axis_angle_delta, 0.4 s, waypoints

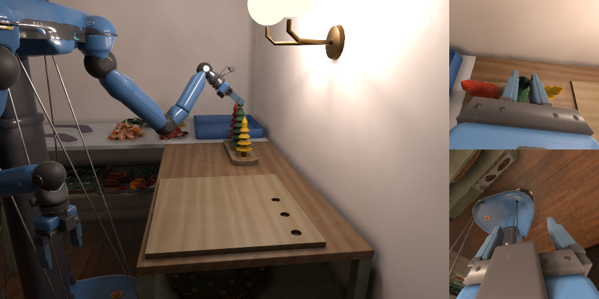R 202 -227 763, 0 0 -100, -8 -100 0, 94. L 532 632 1068, 74 18 -64, 24 -97 1, 25. Base. Camera 794 -830 1276, -22 93 -29, 97 23 1

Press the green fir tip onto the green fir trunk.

right position: 0.0 0.0 0.0
left position: -0.1 0.0 -0.5; gripper: 0.0
base: 0.0 0.0 0.0
